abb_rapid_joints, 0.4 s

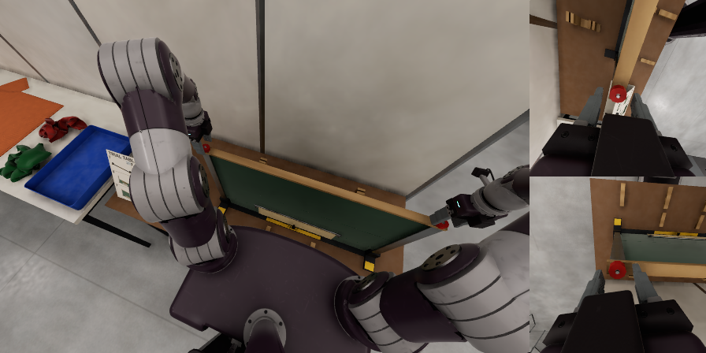R joints 35 16 23 99 0 42 132, 372 -403 1248, -1 0 -100, -24 97 0, 52. L joints 34 12 28 97 0 42 -119, 370 396 1247, -1 0 -100, -100 -8 0, 52. Torso joints 973. Base. Camera 6 24 1833, 47 18 -86, 35 -93 0
T_ROB_R: MoveAbsJ [34.5,16.2,22.7,99.3,-0.4,41.9,131.9], vmax, fine, tool0;
T_ROB_R: g_MoveTo 52.0;
T_ROB_L: MoveAbsJ [33.9,12.5,28.3,97.1,-0.2,42.3,-118.9], vmax, fine, tool0;
T_ROB_L: g_MoveTo 52.0;
Set_torso [973.2];
Set_base [0.0,0.0,0.0];

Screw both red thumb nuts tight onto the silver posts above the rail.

T_ROB_R: MoveAbsJ [36.1,2.9,23.4,109.8,-0.7,37.5,132.1], vmax, fine, tool0;
T_ROB_L: MoveAbsJ [35.5,-1.0,28.9,107.5,-0.2,38.1,-118.2], vmax, fine, tool0;
Set_base [0.0,-0.2,0.0];
